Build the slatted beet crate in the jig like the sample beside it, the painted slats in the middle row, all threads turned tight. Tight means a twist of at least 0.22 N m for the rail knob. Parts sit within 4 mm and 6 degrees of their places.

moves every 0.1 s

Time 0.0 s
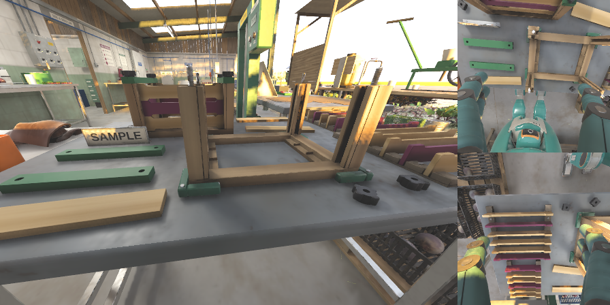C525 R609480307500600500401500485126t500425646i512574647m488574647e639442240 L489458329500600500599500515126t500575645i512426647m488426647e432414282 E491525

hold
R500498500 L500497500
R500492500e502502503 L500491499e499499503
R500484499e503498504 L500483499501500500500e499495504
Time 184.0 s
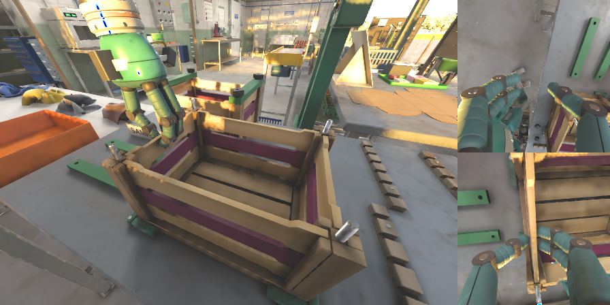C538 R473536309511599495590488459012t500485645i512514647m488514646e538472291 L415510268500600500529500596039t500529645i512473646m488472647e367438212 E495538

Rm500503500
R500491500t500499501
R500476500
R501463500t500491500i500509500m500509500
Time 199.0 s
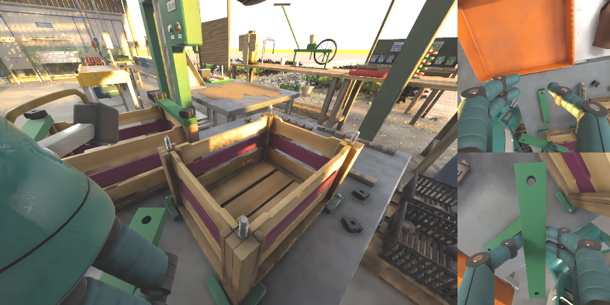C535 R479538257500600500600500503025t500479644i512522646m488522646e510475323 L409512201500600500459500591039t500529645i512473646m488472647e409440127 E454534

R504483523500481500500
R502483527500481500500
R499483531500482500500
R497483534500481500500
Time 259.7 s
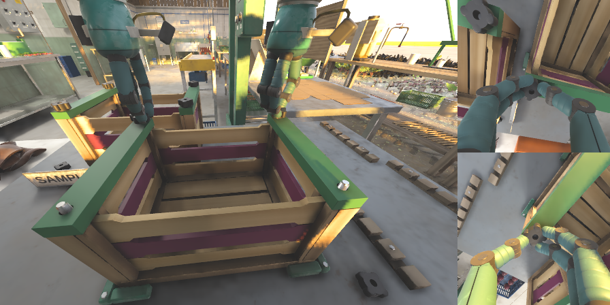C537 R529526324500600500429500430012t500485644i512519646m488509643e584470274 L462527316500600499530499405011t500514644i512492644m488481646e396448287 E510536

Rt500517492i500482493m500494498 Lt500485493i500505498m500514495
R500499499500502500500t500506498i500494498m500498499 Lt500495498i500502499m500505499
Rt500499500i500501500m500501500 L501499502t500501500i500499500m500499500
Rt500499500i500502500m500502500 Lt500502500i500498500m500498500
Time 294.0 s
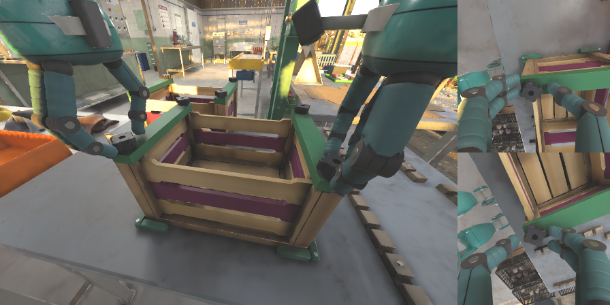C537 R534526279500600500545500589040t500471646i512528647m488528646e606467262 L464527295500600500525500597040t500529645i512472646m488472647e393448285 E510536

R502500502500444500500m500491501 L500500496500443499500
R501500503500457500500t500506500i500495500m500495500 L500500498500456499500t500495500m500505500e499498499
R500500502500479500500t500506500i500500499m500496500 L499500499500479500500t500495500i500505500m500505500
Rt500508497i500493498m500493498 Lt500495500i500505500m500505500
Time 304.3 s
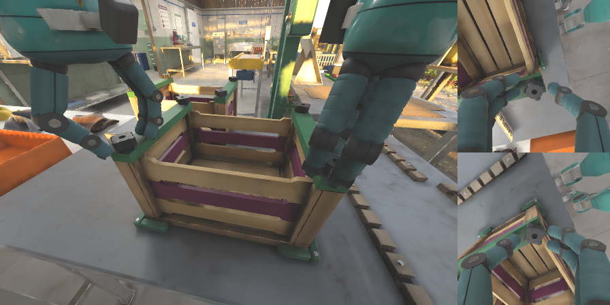C537 R532526282500600500445500417039t500472646i512528647m488527647e603471264 L467526293500600500456500410040t500529646i512472646m488472647e395449287 E510536

R498500497501443500500 L501500503500444500500
R499500497500443500500 L500501503500445499500
R499500497500442500500 L500500503500445499500e499498499
R500500497500442500500 L500500503500444500500
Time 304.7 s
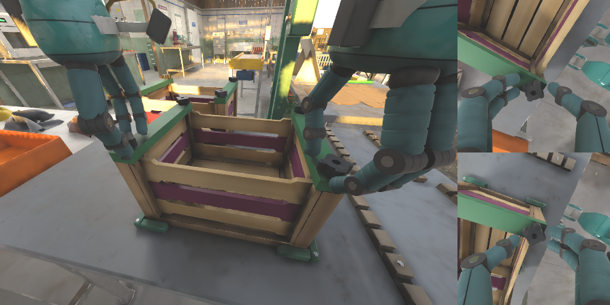C537 R531526280500600500528500404039t500471646i512528647m488528647e603470264 L467527294500600500537500407040t500529646i512472646m488472647e395449287 E510536

R501500497501443500500 L499500503500444500500
R502500497501443501500e504495499 L498500503500444500500e499498499
R503500497500443500500 L497499502500444500500
R503500498500443500500 L497500501500445500500
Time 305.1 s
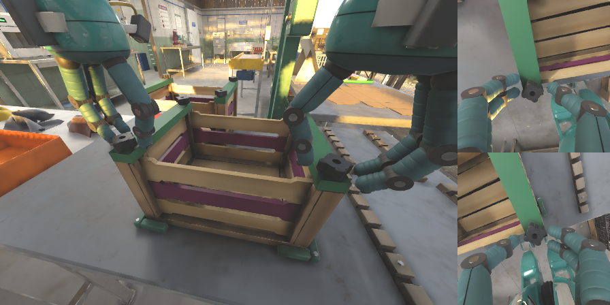C537 R532526279500600500591500459039t500471646i512528647m488528647e604468264 L467526296500600500594500466040t500529646i512472646m488472647e395448287 E510536

R503500499501443500500 L497500501500445500500
R503500500501443500500 L497500500500445500500e499497498
R504500500500442500500 L497500499500444499500
R504500501500442500500 L497500499500444499500
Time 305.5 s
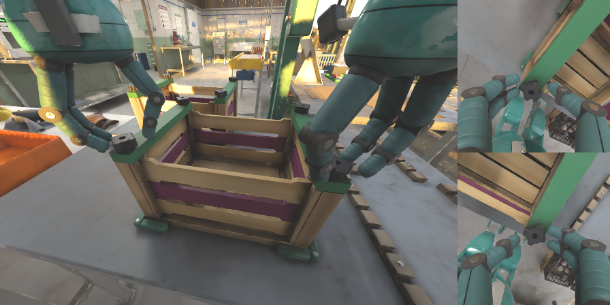C537 R533526279500600500590500543039t500471646i512528647m488528647e605468263 L465526296500600500588500547040t500529646i512472646m488472647e393448285 E510536

R503501501500443500500 L497501498500444500500
R502500502501443500500 L498500498500445500500e499497499
R502499503501443500500t500505500i500494500m500495500e501495499 L498500498500445500500t500494500i500505500m500505500
R501500503500443500500 L499500497500444500500
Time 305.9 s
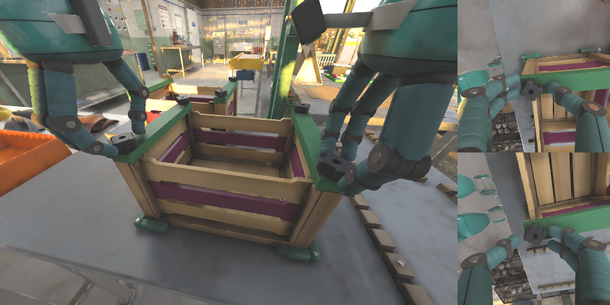C537 R534526279500600500527500596038t500472646i512527647m488527647e606467262 L464527295500600500524500597039t500528646i512473646m488473647e393447285 E510536

R500499503500455500500t500505500i500494500m500495500 L499499498500457500500t500494500m500505500
R500501501500478500500t500505500i500494500m500495500 L500501499500479500500t500494500i500505500m500499500
Rt500505500m500495500 L500500500i500505500
Rt500508498i500494498m500494499 Lt500499500i500501500m500501500
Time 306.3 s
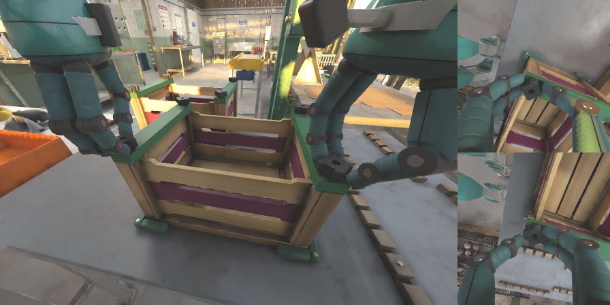C537 R535526280500600500486500599024t500479646i512521647m488520647e606466262 L464527294500600500484500599027t500520646i512479646m488475647e392448285 E510536

Rt500514494i500488495m500490496 Lt500494498i500503499m500508499
Rt500499500i500498499m500499500 Lt500499500i500502500m500504500
R500500499500513500500i500499500m500502501 L500500501500513500500i500499500m500502500
R500500498500536500500t500496502 L501500502500535500500t500495498i500503499m500504498
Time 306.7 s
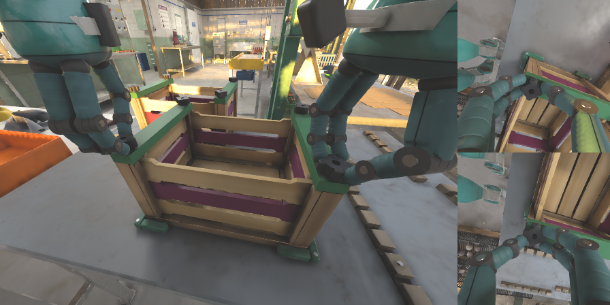C537 R535526280500600500494500600019t500482645i512520646m488516646e606467262 L464527294500600500492500600023t500519646i512481646m488477647e392448284 E510536

R499500497499552500500i500498500 L501500503500550500500t500490496i500506498m500508497
R499500497499556500500i500497500e500500501 L502500503500555500500t500493497i500504499m500505498e502499502
R498500497499557500500t500501500 L502500502500556501500t500496499i500501500m500505499
R498500497500558500500i500496500 L503500502500556501500t500498500
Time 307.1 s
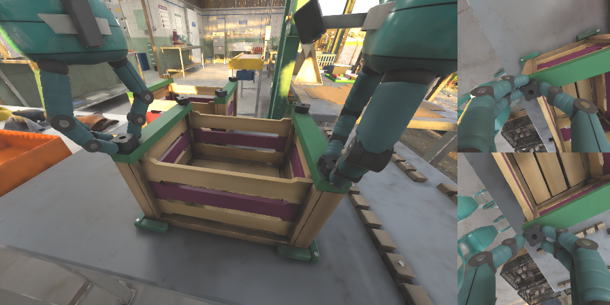C537 R534526279500600500568500573022t500479646i512520647m488518646e606467263 L465526295500600500565500576017t500515644i512485645m488477646e393448285 E510536

R497500498500558500500 L503500502500555500500m500506499
R497501499499557500500i500496499 L503500501500555500500e502499501
R496501499499557500500 L503500500500556500500t500499500m500505499
R496500500499558500500 L503500500500556500500m500504499
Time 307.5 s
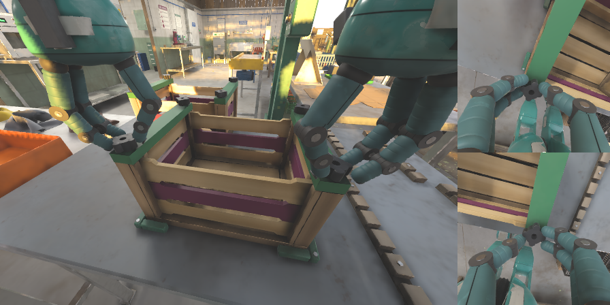C537 R533526279500600500600500496021t500480646i512519647m488518646e605468263 L466527296500600500600500502018t500516645i512484645m488478647e394449286 E510536

R496501501499558500500 L503500500500556500500t500499500i500499501m500503499e502500502
R496501501499557500500 L503500499501556500500i500498501
R497500502500557500500 L502500498501556500500t500500499
R498500503500557500500i500496498e499500501 L502500498500555500500t500501500m500502500
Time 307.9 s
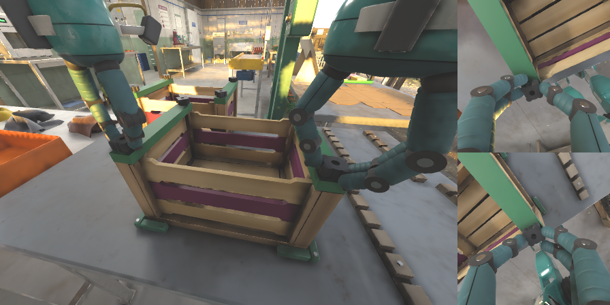C537 R532526280501600500561500421021t500480646i512519647m488518646e603470264 L467527295500600500568500427019t500517645i512483646m488478646e395449287 E510536

R498500504500558501500 L501500498500555500500i500498500m500501500e500498500
R499500504500558501500 L501500497500556500500t500499500i500499500m500501500
R500500504499557500500 L500500497500556500500t500497499m500502499
R501500504499557500500 L499500497500556500500i500501500
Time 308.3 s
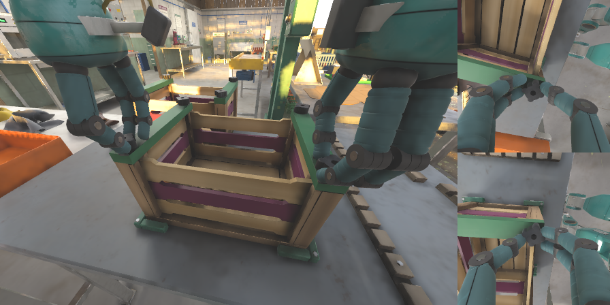C537 R531526281500600500480500402021t500480646i512518646m488518646e603471264 L467527294500600500492500400021t500518645i512482646m488478647e395450287 E510536

R501500504500558500500 L498500498500556500500e499498499
R502500503500558500500 L497500498500556501500
R503500502499557500500t500501499i500496499 L497500499501555501500
R504500502499557500500e502500498 L497500500500555500500
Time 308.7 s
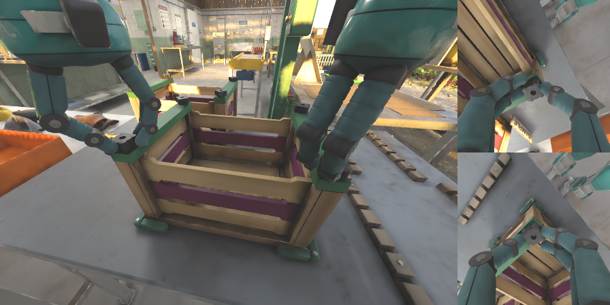C537 R532526282500600500412500452021t500480646i512518646m488518646e604472264 L466526292500600500420500439020t500518645i512483646m488478646e394449286 E510536

R503500501500545500500 L497500501500543500500
R502500501500522500500 L498500501500521500500t500496499i500501500m500503500
R501500501
Rt500501500 Lt500496499
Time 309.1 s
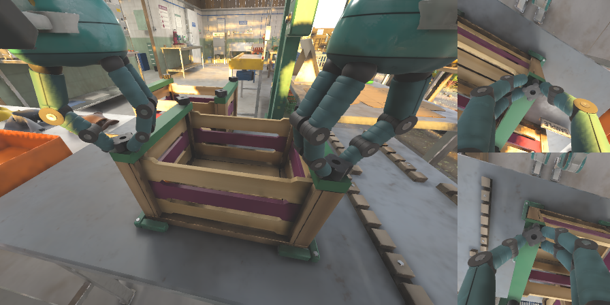C537 R533526282500600500400500491021t500480645i512519646m488518646e605472263 L466527292500600500403500475019t500517645i512483646m488479647e393450286 E510536

Lm500503499
Rt500491500i500506499m500510500 L500500502t500498500m500501500
R500500500t500488500i500509500 Lt500501500m500499500
R500500499t500490500i500509500 L500500503t500502500i500498500m500498500
Rt500497500 Lt500503500i500496500m500497500
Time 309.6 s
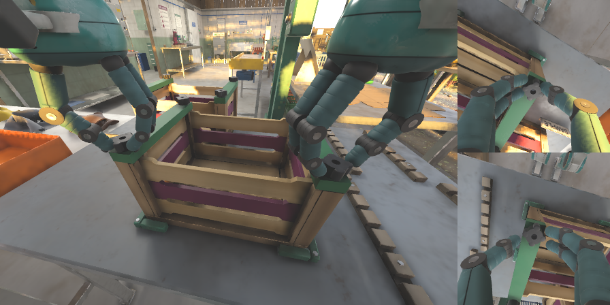C537 R533526282500600500400500490038t500470645i512526646m488526646e604472263 L466526292500600500403500475021t500519646i512483646m488478647e393450286 E510536

R500500499500488500500 L500500502500488500500t500504500i500495500m500496500
R499500499500468500500i500501500 L501500502500467500500t500509500i500491500m500492500e502497501
R498500500500454500500 L502500501500452500500t500510500m500495500
R498500500501449500500 L503500501500448500500t500506500m500498500
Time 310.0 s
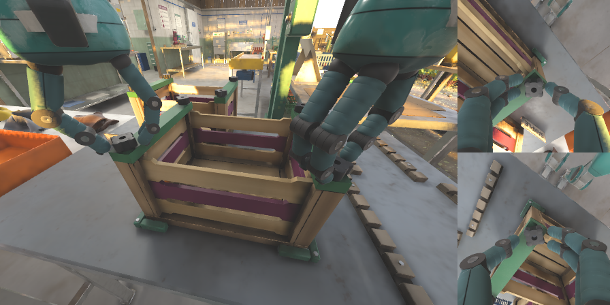C537 R533526282500600500413500451040t500470645i512528646m488528646e604472263 L466526293500600500422500437036t500527646i512475646m488472647e394449286 E510536

R498500499501448500500 L502500501500448500500i500497501e502499501
R498500498501448500500 L501500501500447500500
R498500498500448500500 L501500502500447500500
R498501498500448500500 L501501502500447499500
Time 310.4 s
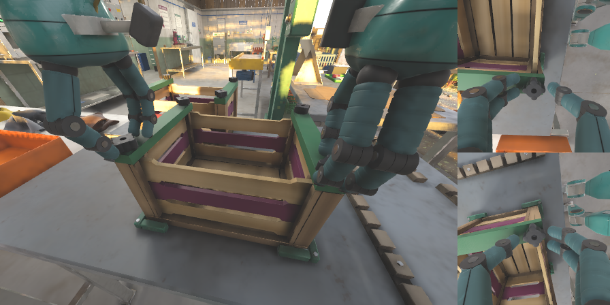C537 R532526281500600500473500404040t500470645i512528646m488528646e604471264 L467527294500600500490500400040t500529646i512472647m488472647e395450287 E510536

R499500498501448500500 L501500502500447499500e501498500
R500499497501448500500 L500500502500448500500
R501499498500448500500 L499500502500448500500
R501500498500449500500 L499500502500447500500
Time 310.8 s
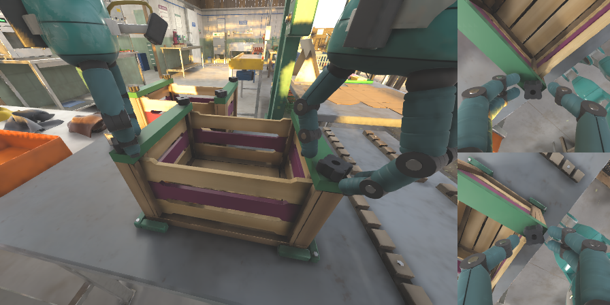C537 R532526280500600500549500413040t500470645i512528646m488528646e604470264 L467527295500600500564500423040t500529646i512472647m488472647e395449287 E510536

R501500498501449500500e501494500 L498500502500447500500e500497499
R501500498501448500500 L498500501500447500500
R502500498500448500500t500508500i500492500m500496500 L498499501500447500500t500494500i500506500m500505500
R502500499500448500500t500510500i500490500 L498500501500448500500
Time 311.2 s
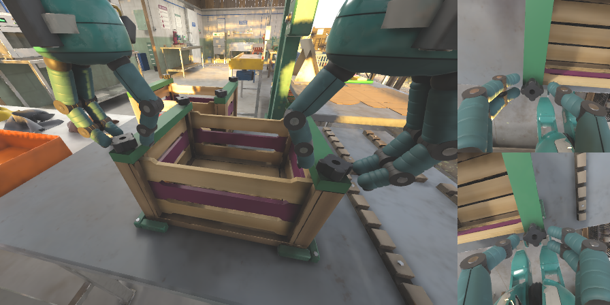C537 R532526279500600500596500472037t500472645i512527646m488527646e604468264 L466527295500600500600500493038t500528646i512473647m488473647e394449286 E510536

R501500500500460500500t500505500i500496500m500496500 L498500501500460500500t500494500i500506500m500505500
R500500500500481500500t500504500i500499500m500496500 L499500500500480500500t500494500i500506500m500505500
R500500500500495500500i500502500m500496500 Lt500499500i500501500m500501500
Ri500501500m500496500 Lt500493497i500506498m500506498
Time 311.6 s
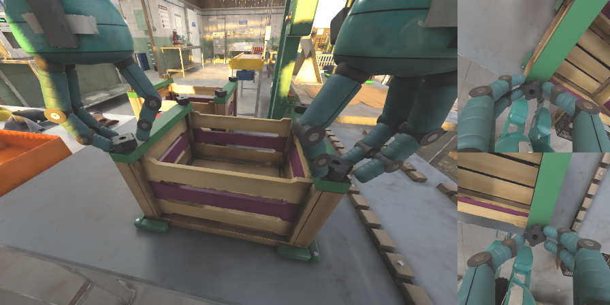C537 R533526279500600500600500508025t500480645i512522646m488522646e605468263 L466527295500600500596500530025t500521646i512480647m488478647e394449286 E510536

Rt500504498i500496499 Lt500486495i500511497m500511497
Rt500514495i500487497m500491497 Lt500484494i500513496m500513496
R500500500500511500500t500522490i500481494m500485494 L501500500500510500500t500491497i500507498m500510497e501497500
R499500500500532500500t500515494i500488496m500491497 L501500500500527500500t500498500i500499501m500506499
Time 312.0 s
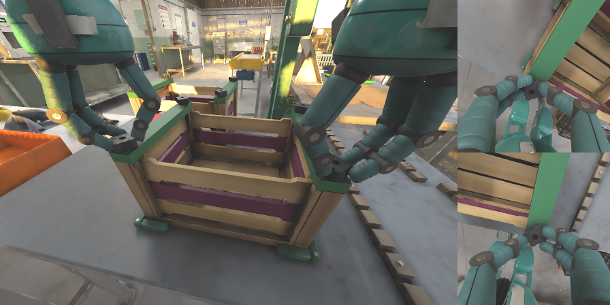C537 R532526279500600500600500502014t500485644i512519646m488513644e605468263 L466527295500600500597500524012t500515644i512490644m488480646e394449286 E510536

R499500501500546500500t500511496i500490497m500497500 L502500499500539500500t500500501i500494502m500504500
R499500502500550500500t500508497i500491498m500503502 L502500499500543500500t500500501
R499500502499551500500t500507498i500492498m500504502 L502500499500544500500m500503499e501499501
R500500502499551500500t500505499i500493499m500505502 L502501499500544500500t500499500
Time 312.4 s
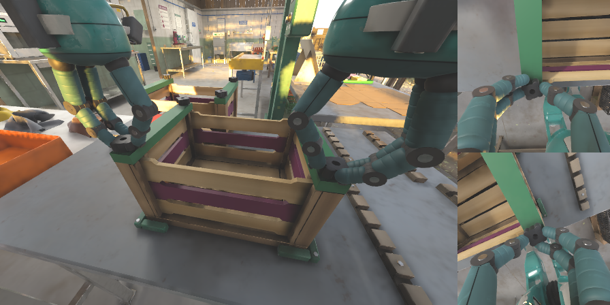C537 R532526280500600500577500436014t500484644i512520646m488512644e604470264 L466527295500600500593500463017t500517645i512485646m488481647e395449286 E510536

R500500501500546500500t500512496i500487496m500497499e500499501 L501501499500541500500t500495498i500502499m500506498
R500500501500538500500t500522489i500480492m500488495 L501500499500535500500t500488494i500508497m500511496
R500501501499532500500t500526486i500477490m500485493 L501500500501531500500t500480490i500514495m500517494
R501501501499530500500t500525487i500476490m500489495 L500500500501530500500t500476487i500515493m500521491e501498500
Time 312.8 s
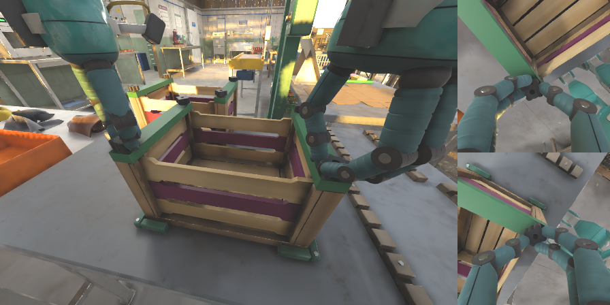C537 R531526281500600500527500404011t500486644i512519646m488508643e603470264 L467527294500600500560500420012t500515644i512491643m488481646e395449287 E510536

R501500500500530500500t500523489i500477491m500493498 L500499500500530500500i500510496
R501500500500530500500m500494498 L500499500500530500500t500476488m500522492
R501500500499530500500t500522489i500478491m500495498 L500499500500530500500
R501500500499530500500t500521490i500480493m500495498 L499499500501530500500m500521492
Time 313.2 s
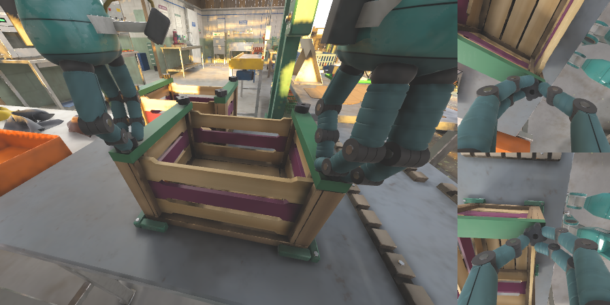C537 R532526281500600500483500401011t500486644i512519646m488508643e604470264 L467527294500600499519499402011t500515644i512493643m488482646e395449287 E510536

R501500500500524500500 L499499501501523500500
R501500499500512500500t500520491i500481493m500496499 L499499501500512500500t500478489i500508497m500520492
Rt500519491
hold
